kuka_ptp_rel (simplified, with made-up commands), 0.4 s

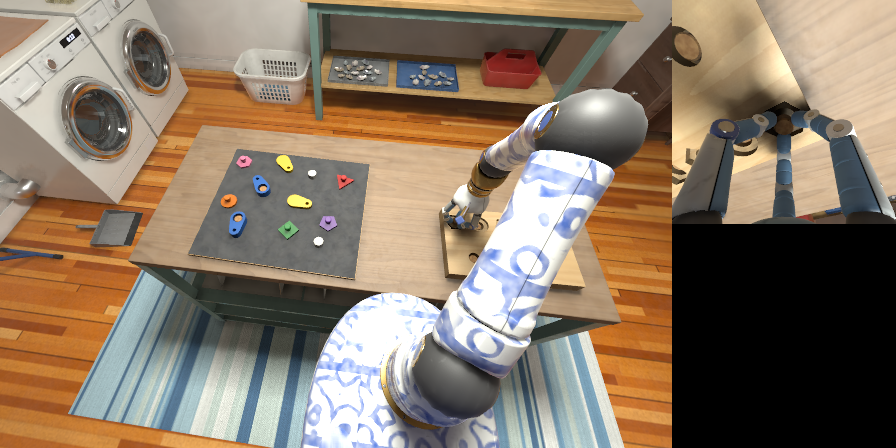R joints 22 43 5 103 -6 34 -45, 505 -147 50, 1 0 -100, 85 53 1, 21, tips 0 -18 146, 16 9 147, -16 9 147. Torso joints 543. Base. Camera 8 159 777, 52 6 -85, 12 -99 0

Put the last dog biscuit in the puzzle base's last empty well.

GRIP(27.3)
SET_thumb({thumb_x 0.0, thumb_y -4.6, thumb_z 0.7})
SET_index({index_x 4.6, index_y 2.5, index_z 0.8})
SET_middle({middle_x -4.6, middle_y 2.5, middle_z 0.9})
